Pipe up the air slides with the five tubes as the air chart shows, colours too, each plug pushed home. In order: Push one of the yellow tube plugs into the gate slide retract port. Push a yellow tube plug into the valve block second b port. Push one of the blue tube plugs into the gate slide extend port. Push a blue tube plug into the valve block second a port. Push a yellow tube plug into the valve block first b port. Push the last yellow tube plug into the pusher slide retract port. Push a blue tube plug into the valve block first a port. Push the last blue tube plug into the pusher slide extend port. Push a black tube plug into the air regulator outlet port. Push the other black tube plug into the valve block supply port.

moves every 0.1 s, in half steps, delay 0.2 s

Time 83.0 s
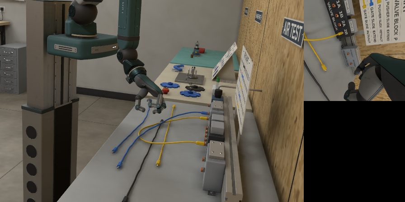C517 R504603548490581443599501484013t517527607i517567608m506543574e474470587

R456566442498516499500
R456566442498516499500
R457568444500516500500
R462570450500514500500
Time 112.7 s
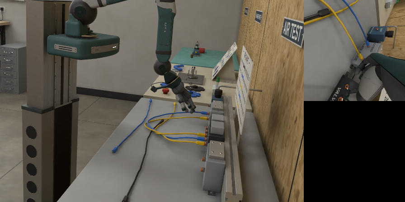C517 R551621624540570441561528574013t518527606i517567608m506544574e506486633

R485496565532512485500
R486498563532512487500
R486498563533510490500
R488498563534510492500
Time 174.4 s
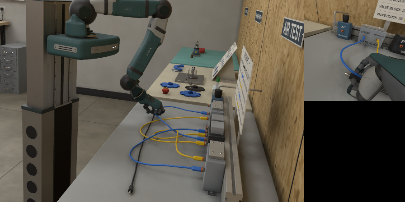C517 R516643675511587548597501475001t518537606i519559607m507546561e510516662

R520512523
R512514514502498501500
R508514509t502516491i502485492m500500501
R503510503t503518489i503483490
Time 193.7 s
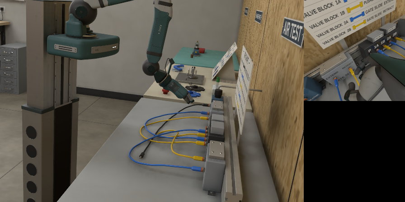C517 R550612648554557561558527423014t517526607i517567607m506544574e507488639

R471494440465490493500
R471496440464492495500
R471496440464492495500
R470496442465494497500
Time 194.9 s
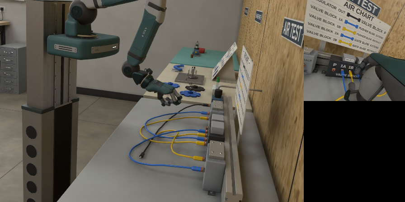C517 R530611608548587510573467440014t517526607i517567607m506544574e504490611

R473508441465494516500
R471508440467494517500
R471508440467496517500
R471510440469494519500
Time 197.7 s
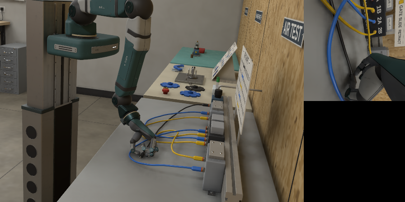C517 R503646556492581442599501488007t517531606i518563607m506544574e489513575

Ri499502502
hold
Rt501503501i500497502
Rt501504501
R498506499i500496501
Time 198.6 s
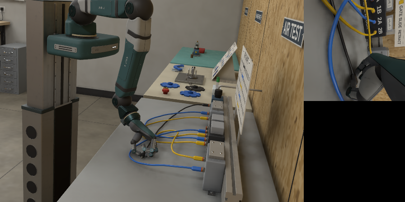C517 R503646556492581442599501488003t517533606i518560607m506543574e489514576

Rt503518489i504483489
Rt503521487i504481488m500500497
Rt503521488i504480489m500500497
Rm500500497
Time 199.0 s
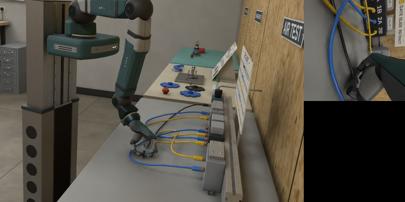C517 R503647556492581442599501488001t517535605i518559606m506544572e489514575

Rm500500497
Ri504481488m500500497
Rt503520487m499497495
hold
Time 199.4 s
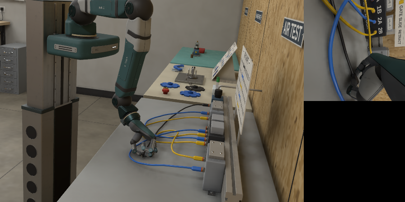C517 R503646556492581442599501488000t518536605i519558607m506544568e489514575

hold
hold
hold
hold
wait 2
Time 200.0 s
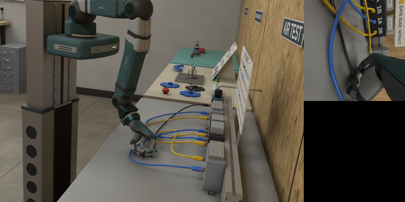C517 R503646556492581442599501488000t518536605i518558607m505541564e489514576

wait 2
R498496499
R498484499
R501464503499498502500
R505444510499494504500
R515424524499484510500
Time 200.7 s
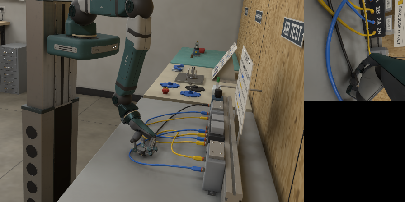C517 R503644556492581442599502488000t518536606i519558607m505541564e489513576

R526414536497476516500
R532418544496470518500
R533432548498468520500
R535446549498468520500
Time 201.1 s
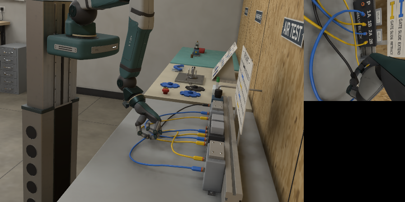C517 R507628562493580440600510502000t519536605i519558607m505541564e489495582

R535458549496466520500
R534468551496466518500
R534474551496466518500
R536480552496466518500
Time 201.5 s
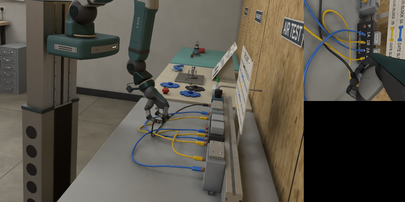C517 R515617572497577436593525526000t519536605i519558607m505541564e489480594

R536486552496466518500
R534492551495466515500
R534496551495466515500
R536500552495466515500
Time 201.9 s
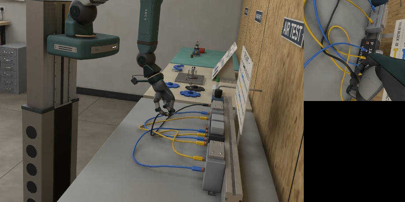C517 R522613582504574433580538547000t519536605i519558607m505541564e490473604

R536502552495466515500
R534508551495466515500
R533512553495466515500
R535516553495466515500
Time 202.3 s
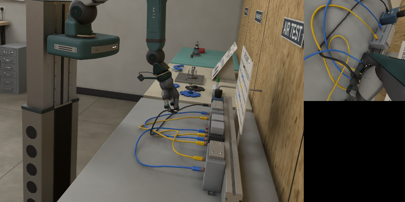C517 R530613592513572432561548563000t519536605i519558607m505541564e493472613

R535520553495464515500
R536528552495464515500
R538536552495466515500
R543548550496466513500
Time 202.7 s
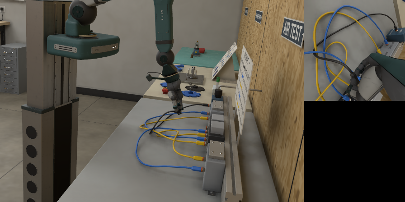C517 R537617603522571434536557574000t519536605i519558607m505541564e497475620

R548560545494468513500
R545560531497478510500
R534550517499490504500
R518528508
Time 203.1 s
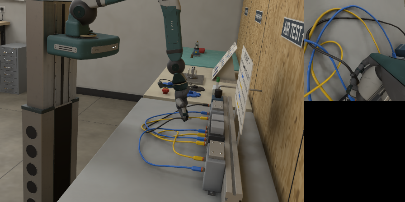C517 R547628612531572437511563577000t519536605i519558607m505541564e505485626

hold
hold
hold
R500500500
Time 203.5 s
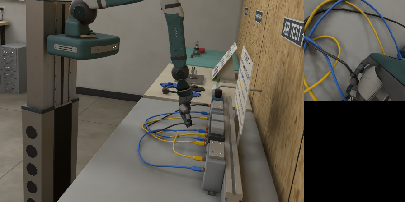C517 R551633614532572438509563577000t519536605i519558607m505541564e508492627

hold
hold
hold
hold
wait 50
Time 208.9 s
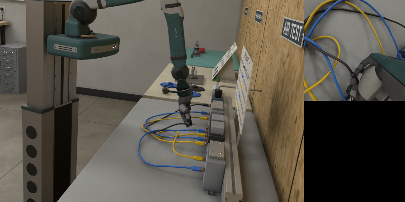C517 R551633614532572438509563577000t519536605i519558607m505541564e508492627

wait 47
R516506497501500509500
R534512492501500515500
R541510490502500513500
R540504492502502507500
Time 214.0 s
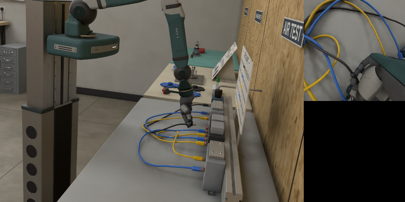C517 R553634613529573438506563577000t519536605i519558607m505541564e508493627

R531500495
R520500496500500500500
R513500498
R511498497
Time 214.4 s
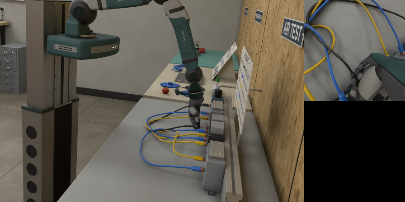C517 R560635612525575438504563578000t519536605i519558607m505541564e510498627

R511498497
R511500499
hold
R504500499
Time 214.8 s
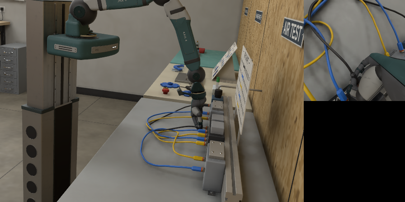C517 R563635611525575438504563578000t519536605i519558607m505541564e510499626

hold
R503500499
hold
R508498496
R515498494
R519498494500502500500
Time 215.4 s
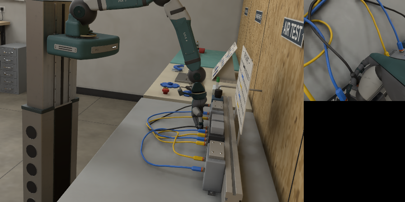C517 R563635611525575438504563578000t519536605i519558607m505541564e510500626

R520498492
R523496493
R528496492
R525496493
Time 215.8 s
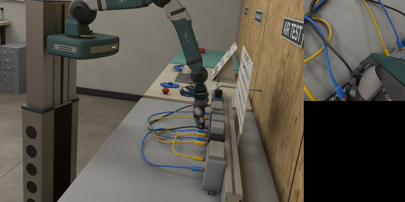C517 R565635611524575438503563578000t519537604i519559607m505541564e511501626

hold
hold
R507498498
R497498501
R496500501
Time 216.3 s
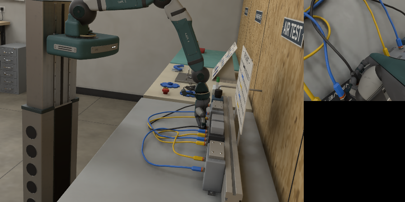C517 R566635611524575438503563578000t520537604i519559607m505541564e511502626

R494500500
hold
hold
R498500499t501514492i503485491
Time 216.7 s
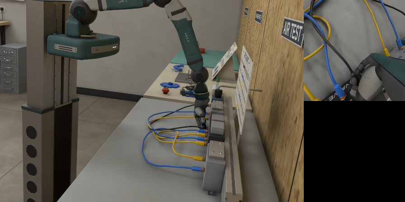C517 R566635611525575438504563578000t519537604i518559607m505541564e511501626

R500500500t500505497i501494497
Rt500499500i500501500
Rt500497500i500503500
Rt500495501i499505500
Rt499491501i499507500m500501505
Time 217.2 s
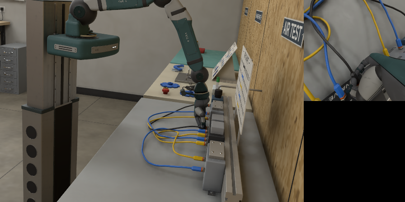C517 R566635611525575438504563578000t519536604i518560608m505541564e511501626

Rt499492502m501502507
Rt499496501i500503500m501502507
R500498500t499494501i500505500m501501505
R494488504t498489501i499510500m500501504
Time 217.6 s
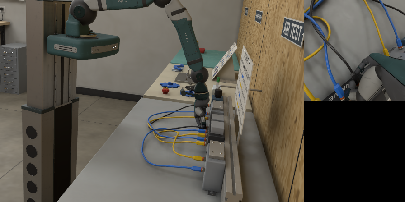C517 R566635611524575438504563578011t518528606i517567608m506541568e511501626

R485474508
R471460512501504496500t499494500
R460448512502510494500
R448438512505518491500
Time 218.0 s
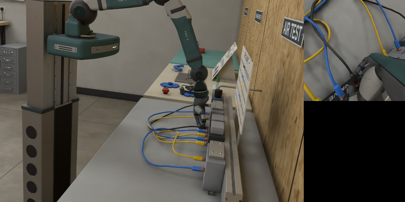C517 R564632612525575438504563578026t516518607i517576608m506543573e510498627

R437434511506524487500
R432434508506528487500
R432436503509530486500
R434440502509530486500
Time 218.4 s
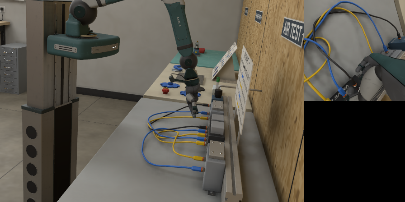C517 R554619614523575438518560578029t516516607i516577608m506543574e503482628

R437446499509528486500
R448458498508524490500
R463470498506518494500
R480484496503510497500
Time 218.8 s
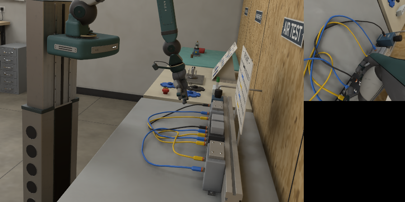C517 R539606615517577438541551575029t516516607i516577608m506543574e492467628

hold
R501500498
hold
hold
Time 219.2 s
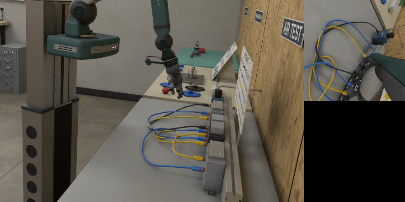C517 R534602615515578439550548573029t516516607i516577608m506543574e488462628

hold
hold
hold
hold
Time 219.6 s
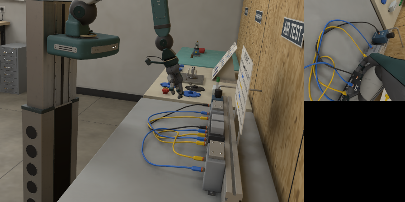C517 R534602615515578439549548573029t516516607i516577608m506543574e488462628

hold
hold
hold
hold
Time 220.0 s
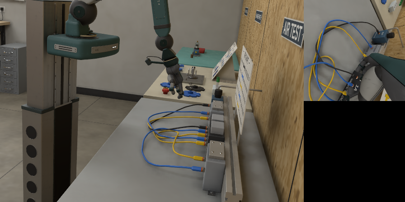C517 R534602615515578439549548573029t516516607i516577608m506543574e488462628

done
